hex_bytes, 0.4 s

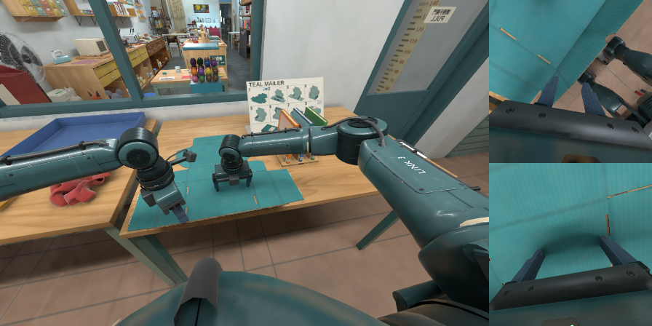R -44 474 412, -4 98 19, 98 0 20, 106. L -173 385 244, 10 99 -1, 59 -7 -80, 45. Base. Head -11 41. Camera 491, 0 66 75, 100 0 0

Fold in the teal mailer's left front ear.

80080080080080080009549278B7BC71A86D0DA982800800800800800
